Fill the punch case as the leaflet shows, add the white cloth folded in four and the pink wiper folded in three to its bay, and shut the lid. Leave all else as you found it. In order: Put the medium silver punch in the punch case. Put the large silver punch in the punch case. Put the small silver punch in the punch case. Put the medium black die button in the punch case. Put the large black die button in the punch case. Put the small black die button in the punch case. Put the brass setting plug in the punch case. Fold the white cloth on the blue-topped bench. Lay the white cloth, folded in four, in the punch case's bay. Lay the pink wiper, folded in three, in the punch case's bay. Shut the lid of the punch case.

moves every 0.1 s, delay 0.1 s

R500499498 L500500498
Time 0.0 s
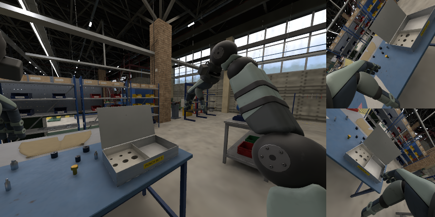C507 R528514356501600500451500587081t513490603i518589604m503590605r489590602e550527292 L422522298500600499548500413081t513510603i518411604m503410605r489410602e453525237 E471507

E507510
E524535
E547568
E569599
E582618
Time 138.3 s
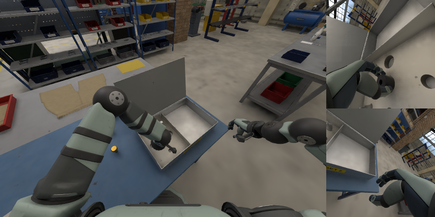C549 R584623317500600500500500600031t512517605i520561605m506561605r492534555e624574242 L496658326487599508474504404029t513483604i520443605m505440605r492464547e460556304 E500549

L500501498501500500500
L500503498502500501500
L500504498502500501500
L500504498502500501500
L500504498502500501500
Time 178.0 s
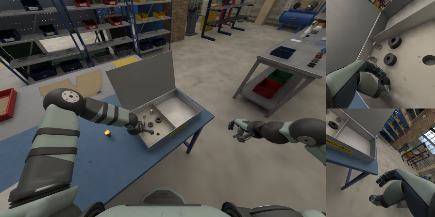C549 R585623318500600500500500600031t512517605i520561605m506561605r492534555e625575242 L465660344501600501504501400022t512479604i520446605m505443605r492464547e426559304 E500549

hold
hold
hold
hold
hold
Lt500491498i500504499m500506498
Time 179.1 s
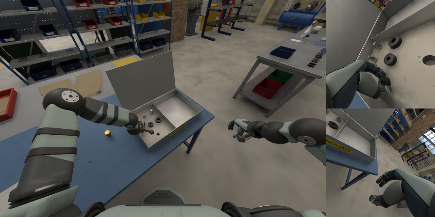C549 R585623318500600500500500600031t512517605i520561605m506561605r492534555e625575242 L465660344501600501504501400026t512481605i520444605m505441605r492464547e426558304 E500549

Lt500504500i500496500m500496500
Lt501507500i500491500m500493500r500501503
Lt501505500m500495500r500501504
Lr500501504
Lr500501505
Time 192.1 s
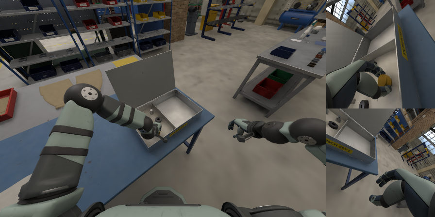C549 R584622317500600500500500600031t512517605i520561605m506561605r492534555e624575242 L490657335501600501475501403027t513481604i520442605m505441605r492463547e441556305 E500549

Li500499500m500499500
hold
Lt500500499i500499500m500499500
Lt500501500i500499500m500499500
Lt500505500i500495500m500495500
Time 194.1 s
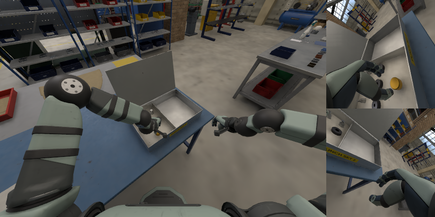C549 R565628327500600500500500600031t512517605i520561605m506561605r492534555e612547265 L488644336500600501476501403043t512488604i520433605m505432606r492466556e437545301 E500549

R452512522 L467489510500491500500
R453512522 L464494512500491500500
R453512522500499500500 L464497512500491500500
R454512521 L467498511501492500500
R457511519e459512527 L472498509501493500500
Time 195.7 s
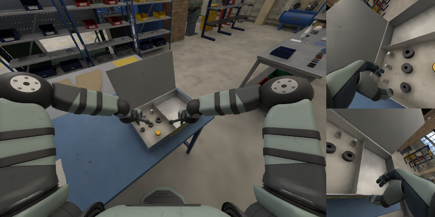C549 R524640346500600500499500600031t512517605i520561605m506561605r492534555e571545299 L463637346500600501499501400043t512488604i520433605m505432606r492466556e421541295 E500549

hold
B499502502
B497508508
B493517517
L497500498 B488526527
B484535536
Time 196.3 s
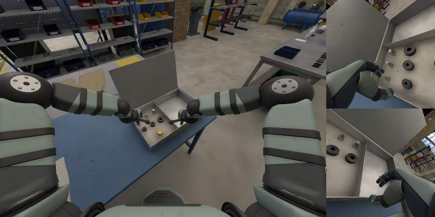C549 R524640346499600500499500600031t512517605i520561605m506561605r492534555e568545298 L462637345500600501499501400043t512488604i520433605m505432606r492466556e419541294 E500549

B481542544
R497499498501500500500 B478548550
B475553556
B472558560
B471561564
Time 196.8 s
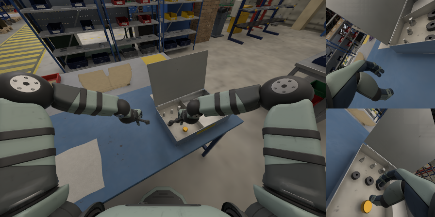C549 R524640346500600500499500600031t512517605i520561605m506561605r492534555e570545298 L463637345500600501499501400043t512488604i520433605m505432606r492466556e421541294 E500549

B470562566
B470562566
B470561565
B471560563
B473556559
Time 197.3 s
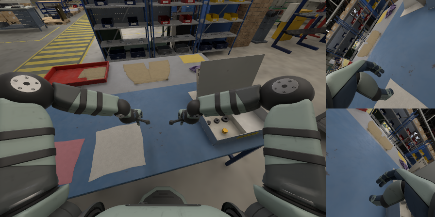C549 R525640346500600500499500600031t512517605i520561605m506561605r492534555e572545299 L463638345501600501499501400043t512488604i520433605m505432606r492466556e422541294 E500549

B476551554
B478546548
B482540541
B486532533
B490523525
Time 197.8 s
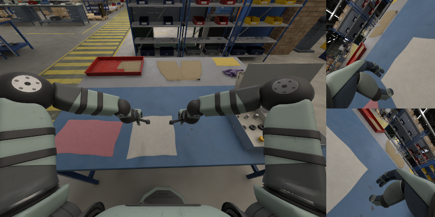C549 R525640346500600501499499600031t512517605i520561605m506561605r492534555e572545299 L464637346501600501499501400043t512488604i520433605m505432606r492466556e423541295 E500549

B493514515
B497506506
hold
hold
hold
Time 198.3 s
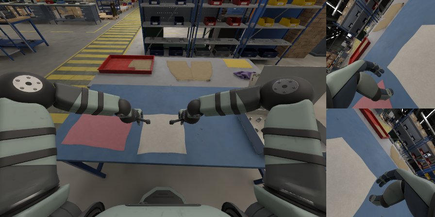C549 R525640347500600501499499600031t512517605i520561605m506561605r492534555e572546300 L464637346500600501499501400043t512488604i520433605m505432606r492466556e422541296 E500549

hold
hold
hold
hold
hold
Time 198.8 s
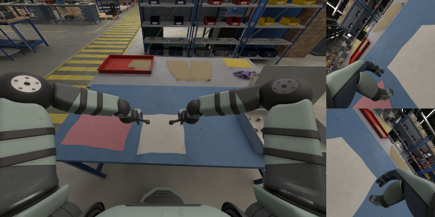C549 R524640346500600501499499600031t512517605i520561605m506561605r492534555e571545299 L463637346500600501499501400043t512488604i520433605m505432606r492466556e422541295 E500549

R503513498t501499500i500502501m500502500 L503513498t500498500i499502500m500502499
R504527497 L504527497t500499500i499501500m500501499
R505536497i500502500 L505536496t500494500i499503500m500503499r500500499
R505538497t500499500 L505538496t500499500i500501500m500501500r500501500
R506538497 L505538496m500500501
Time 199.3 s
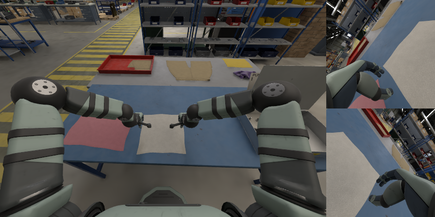C549 R526649346500600500499500600034t513516605i520563606m506563605r492534555e570552302 L464647345500600501499501400040t513487604i520434605m505434605r492466556e424547299 E500549

R505536496 L504536496t500495500i500503500m500502500r500500499
R504528497 L503529496t500499500i500501500m500501500r500499500
R502521498 L502520497t500499500
R500515498e501515502 L501514498i501500500m500501500r500500501
R500512498 L500512499
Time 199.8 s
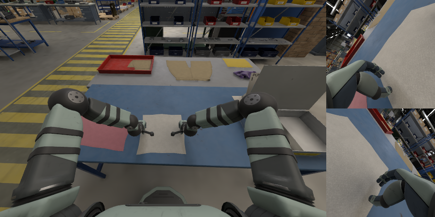C549 R528667345500600501499499600035t513516605i520563605m506563605r492534555e569563305 L466664344501600501499501400035t513484604i520436605m505436605r492466555e429560304 E500549

R500506499 L500507499i500501500
hold
hold
hold
Rm499501500 L500501499
hold
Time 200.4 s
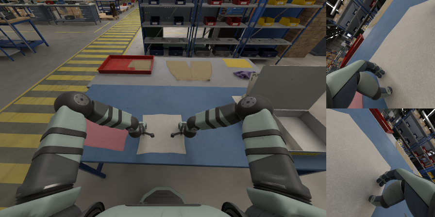C549 R528670345500600501499499600035t512516605i520564605m505563605r492534555e569566306 L467667344501600501499501400035t512484604i520437605m505437605r492466556e429563305 E500549

L500502499t500501501m501500501
hold
Lt501500501
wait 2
Rt500503500i500497500m500497500 Lt500496500i500503500m500504500
Rt500505500i500495500m501495500 Lt500493500i500505500m500506500
hold
Rt500505500i500495500m500495500 Lt501493499i500505500m500506500
Rt500505500i500495500m500495500 Lt501493499i500505500m500506500
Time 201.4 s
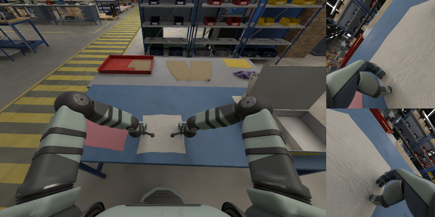C549 R528670345500600501499499600029t512518605i520559605m506559605r492534555e569566306 L467667345501600501499501400026t512481605i520441605m506442605r492466556e429563306 E500549

Ri500495500m500495500 Li500505500m500506500
Rt501505500i500495500m500495500 Li500505500m500505500
Rt501505500i500495500m500495500 Lt500497500i500505500m500505500
Ri500495500m500495500 Lt500497500i500505500m500505500
Rt500505500i500495500m500495500 Lt500496500i500505500m500505500
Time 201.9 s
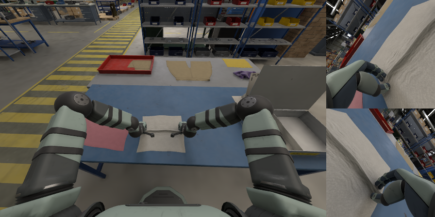C549 R528669345500600501499499600017t512523605i520552605m505552605r492534555e569566306 L467667345501600501500501400013t513475604i520449605m506450605r492466556e430563306 E500549

Rt500505500i500495500m500495500 Lt500496500i500505500m499505500
Rt500505500i500495500m500495500 Lt500495500i500505500m499505500
Rt500505500i500495500m500495500 Lt500495500i500505500m500506500
Rt500505500i500495500m500495500 Lt500494500i500505500m500505500
Rt500505500i500494499m500495500 Lt500494500i500506499m500506500
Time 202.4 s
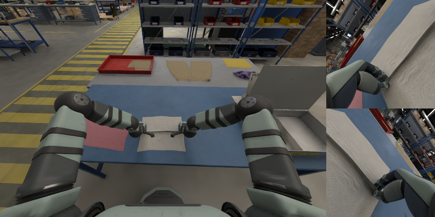C549 R528669345500600501499499600003t512529605i520545606m506545605r492534555e569566306 L467667345501600501499501400002t513471605i520456606m505456606r492466556e430563306 E500549

Rt500507500m500494500 Lt500496499i500503499m500502499
R501503499t501505499i499497499m500498499 Lt500490497i498505498m499505498r500500499
Rt501511497i498494498m499495498r500500499 Lt501484495i497507497m499507496r500500497
Rt501517495i497491497m499492496r500500497 Lt501483495i497508497m499508496
Rt502518494i497491496
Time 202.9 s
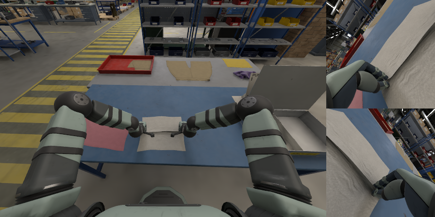C549 R528669345500600501499499600000t512530606i521542606m506542606r492534555e569566306 L467667345501600501500501400000t513471605i520458606m505459606r492466555e430563306 E500549

R501498498 L499498499r500500498
R501488498499499500500m497491496r500500498 L499488499499499500500r500500498
R500480499t501518494r500500498 L500480499r500500498
R500477498r500500498 L500477498i498508497r500500498
R500483497r500500498 L499483497r500500498
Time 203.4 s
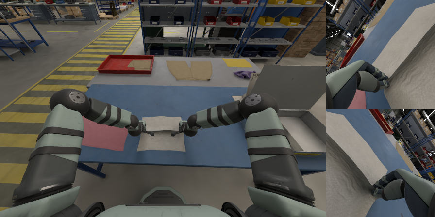C549 R528665344500600500499500600000t512530606i521541605m505542607r492534551e570562304 L467663344501600500500500400000t513470606i520458606m506458606r492466551e429559303 E500549

Rr500500498 L500491499r500500498
R500498500r500501498 L500498500t501484494r500500498
Rr500501498 Lr500499498
hold
Rr500501499
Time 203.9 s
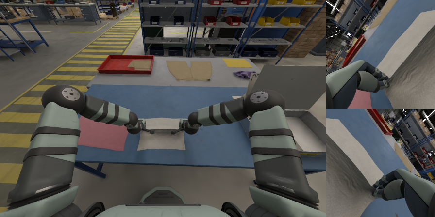C549 R528661345500600500499500600000t512530606i521541605m504542607r492535548e571559304 L467659344501600501500501400000t513470606i520459605m506458606r492466548e428555303 E500549

Lr499499499
Rr500501499
Lr500499499
hold
R500492503 L500492503
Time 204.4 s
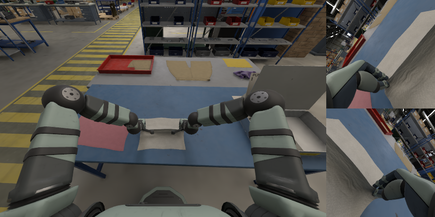C549 R528661345500600500499500600000t512530606i521541605m504542607r492536547e571559304 L467659344501600501500501400000t513470605i520459605m506459606r491464547e428555303 E500549

R500479508 L499479508
R500467514500501500500 L499467515
R500460518 L499460519
R500459523 L499458523
R500462526e500485494 L499461526500500499500
